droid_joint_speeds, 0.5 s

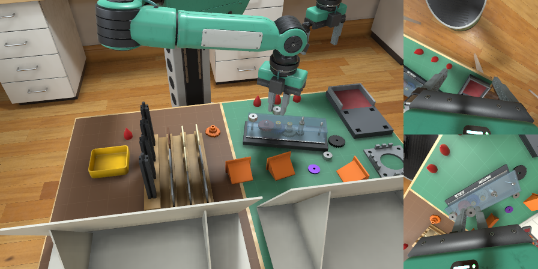R joints 100 20 -102 90 -80 82 -56, 601 -34 105, -1 -1 -100, 82 57 -1, 23. L joints 91 54 -80 126 97 -98 73, 451 218 153, 0 0 -100, 0 100 0, 110. Torso joints 521. Camera 1158 -494 673, -67 29 -68, 43 90 -5

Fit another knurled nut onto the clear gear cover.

[-0.16, -0.51, 0.11, -0.78, -0.07, 0.10, -2.27, 1.00, 0.00, 0.00, 0.00, 0.00, 0.00, 0.00, 0.00, 0.00, 0.000]
